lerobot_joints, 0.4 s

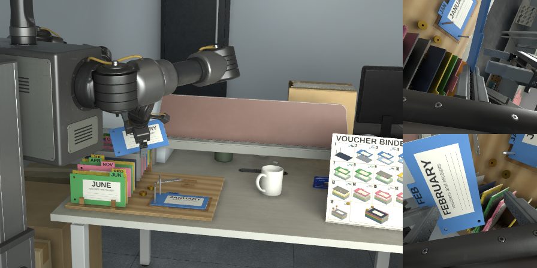R joints 95 21 -109 125 -53 -45 45, 518 -41 980, 57 38 -73, -46 -59 -67, 110. L joints 97 14 -113 68 -46 52 -69, 570 29 1005, -35 -59 -73, -63 -43 65, 3. Torso joints 766. Base. Camera -981 -974 1489, 87 41 -27, 43 -90 3
{"right_j1.pos": 95.0, "right_j2.pos": 20.9, "right_j3.pos": -108.7, "right_j4.pos": 124.5, "right_j5.pos": -52.7, "right_j6.pos": -44.9, "right_j7.pos": 45.4, "right_grip.pos": 100, "left_j1.pos": 97.1, "left_j2.pos": 13.9, "left_j3.pos": -113.2, "left_j4.pos": 68.0, "left_j5.pos": -45.9, "left_j6.pos": 51.8, "left_j7.pos": -69.5, "left_grip.pos": 3, "t1.pos": 765.8, "forward.pos": 0.0, "left.pos": 0.0, "turn_left.pos": 0.0}

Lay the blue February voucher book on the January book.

{"right_j1.pos": 93.8, "right_j2.pos": 20.6, "right_j3.pos": -108.1, "right_j4.pos": 124.8, "right_j5.pos": -50.7, "right_j6.pos": -47.8, "right_j7.pos": 42.3, "right_grip.pos": 100, "left_j1.pos": 94.1, "left_j2.pos": 5.0, "left_j3.pos": -113.8, "left_j4.pos": 53.8, "left_j5.pos": -43.7, "left_j6.pos": 58.2, "left_j7.pos": -67.5, "left_grip.pos": 0, "t1.pos": 765.9, "forward.pos": 0.0, "left.pos": 0.0, "turn_left.pos": 0.0}
